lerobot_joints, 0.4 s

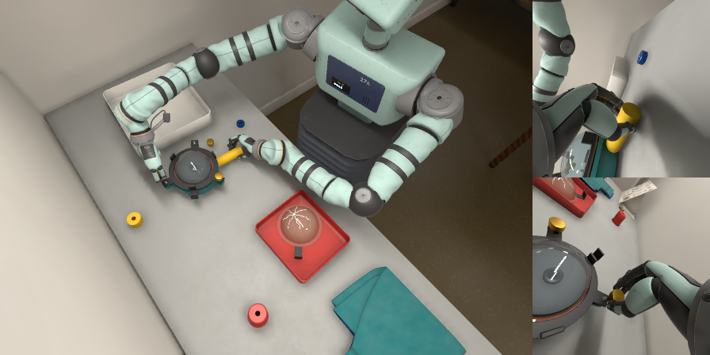R joints 68 50 -30 58 116 -91 -20, 652 -284 112, 0 1 -100, 52 85 1, 18, tips 12 22 104, 19 52 105, 4 54 105. L joints 78 17 -83 94 38 -27 21, 411 -214 23, 36 -40 -84, 19 92 -35, 25, tips 13 -20 104, 17 -58 105, 2 -59 105. Torso joints 196. Base. Camera 816 269 979, -37 -31 -88, -66 75 1
{"right_j1.pos": 68.1, "right_j2.pos": 50.2, "right_j3.pos": -30.5, "right_j4.pos": 57.9, "right_j5.pos": 116.2, "right_j6.pos": -91.3, "right_j7.pos": -20.4, "right_grip.pos": 23, "right_thumb_x.pos": 12.0, "right_thumb_y.pos": 21.9, "right_thumb_z.pos": 104.2, "right_index_x.pos": 18.6, "right_index_y.pos": 52.0, "right_index_z.pos": 105.1, "right_middle_x.pos": 3.8, "right_middle_y.pos": 54.0, "right_middle_z.pos": 104.9, "left_j1.pos": 78.3, "left_j2.pos": 17.5, "left_j3.pos": -83.2, "left_j4.pos": 93.8, "left_j5.pos": 37.8, "left_j6.pos": -27.0, "left_j7.pos": 20.6, "left_grip.pos": 31, "left_thumb_x.pos": 12.5, "left_thumb_y.pos": -20.5, "left_thumb_z.pos": 104.1, "left_index_x.pos": 17.3, "left_index_y.pos": -58.3, "left_index_z.pos": 105.2, "left_middle_x.pos": 1.8, "left_middle_y.pos": -58.5, "left_middle_z.pos": 105.4, "t1.pos": 196.3, "forward.pos": 0.0, "left.pos": 0.0, "turn_left.pos": 0.0}

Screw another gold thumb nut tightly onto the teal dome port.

{"right_j1.pos": 71.4, "right_j2.pos": 45.8, "right_j3.pos": -30.0, "right_j4.pos": 47.7, "right_j5.pos": 120.5, "right_j6.pos": -98.3, "right_j7.pos": -31.8, "right_grip.pos": 4, "right_thumb_x.pos": 13.9, "right_thumb_y.pos": 37.9, "right_thumb_z.pos": 99.2, "right_index_x.pos": 17.6, "right_index_y.pos": 41.6, "right_index_z.pos": 101.3, "right_middle_x.pos": 4.0, "right_middle_y.pos": 49.1, "right_middle_z.pos": 103.0, "left_j1.pos": 78.2, "left_j2.pos": 17.4, "left_j3.pos": -83.0, "left_j4.pos": 93.7, "left_j5.pos": 37.9, "left_j6.pos": -27.5, "left_j7.pos": 20.9, "left_grip.pos": 13, "left_thumb_x.pos": 22.1, "left_thumb_y.pos": -71.5, "left_thumb_z.pos": 68.1, "left_index_x.pos": 17.6, "left_index_y.pos": -18.3, "left_index_z.pos": 82.2, "left_middle_x.pos": 4.4, "left_middle_y.pos": -33.4, "left_middle_z.pos": 93.2, "t1.pos": 196.3, "forward.pos": -0.1, "left.pos": 0.0, "turn_left.pos": 0.0}
